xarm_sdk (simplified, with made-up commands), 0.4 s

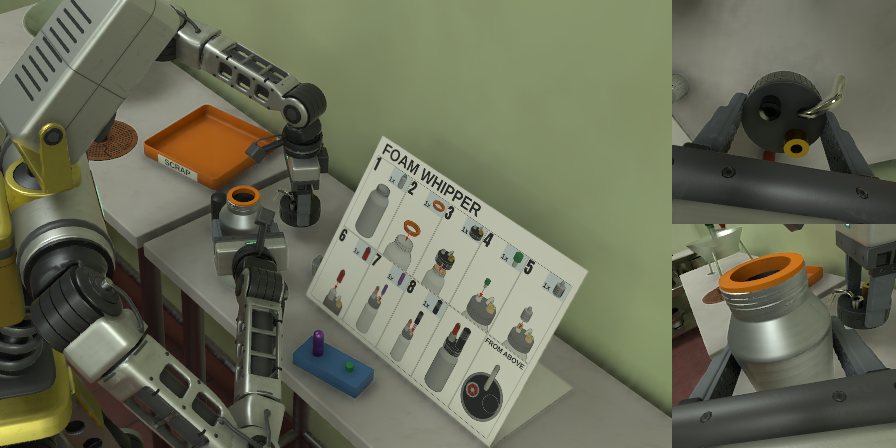R 352 101 107, 13 97 -19, 99 -13 0, 78. L 479 192 58, 0 0 -100, 15 99 0, 70. Base. Camera -15 -1306 1262, 28 74 -62, 95 -31 5
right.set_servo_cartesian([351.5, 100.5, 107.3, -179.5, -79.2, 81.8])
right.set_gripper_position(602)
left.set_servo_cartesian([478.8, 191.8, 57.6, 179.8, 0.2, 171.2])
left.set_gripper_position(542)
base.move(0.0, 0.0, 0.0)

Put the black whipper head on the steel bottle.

right.set_servo_cartesian([351.4, 100.6, 107.3, -179.0, -79.2, 81.4])
right.set_gripper_position(525)
left.set_servo_cartesian([451.8, 171.9, 132.8, 179.9, -0.1, 186.3])
left.set_gripper_position(480)
base.move(-0.1, -0.1, 0.0)
